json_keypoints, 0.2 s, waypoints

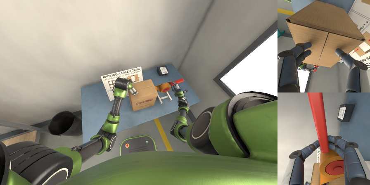R 573 -440 220, 99 16 -3, -1 -15 -99, 16, tips 0 -16 144, 12 17 146, -12 18 146. L 530 -49 287, 5 -42 -90, 97 25 -6, 63, tips 0 40 145, 12 -40 146, -12 -41 147. Base. Camera 98 -15 959, 51 -9 -86, -17 -99 0
{"right": {"points": [454.2, -459.1, 223.6, 572.8, -437.3, 237.6, 572.5, -442.8, 202.1], "thumb": [0.0, -15.9, 144.1], "index": [11.5, 16.5, 145.7], "middle": [-11.5, 17.8, 145.8]}, "left": {"points": [523.9, 2.1, 395.4, 570.6, -38.2, 284.4, 490.1, -59.4, 289.5], "thumb": [0.0, 40.1, 145.4], "index": [11.5, -39.7, 146.5], "middle": [-11.5, -41.0, 146.6]}, "base": [0.0, 0.0, 0.000]}

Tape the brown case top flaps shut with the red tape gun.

{"right": {"points": [456.6, -455.8, 241.2, 575.0, -434.5, 247.6, 574.8, -437.5, 226.5], "thumb": [0.0, 3.8, 135.5], "index": [11.5, -2.5, 137.4], "middle": [-11.5, -2.2, 137.3]}, "left": {"points": [525.8, 1.3, 387.3, 575.6, -37.1, 274.6, 483.7, -60.6, 282.1], "thumb": [0.0, 49.1, 146.4], "index": [11.5, -44.2, 146.7], "middle": [-11.5, -41.5, 146.3]}, "base": [0.0, 0.2, 0.000]}
